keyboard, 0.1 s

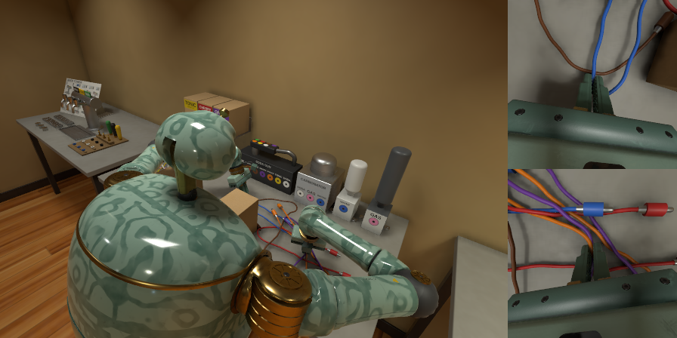R 219 703 621, 11 95 29, 95 -1 -31, 6. L -5 689 908, 34 92 -22, -53 0 -85, 5. Base. Camera 732, 2 51 86, 100 -4 0

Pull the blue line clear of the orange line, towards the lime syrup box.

R> x6 L> a7 w8 e1 x5
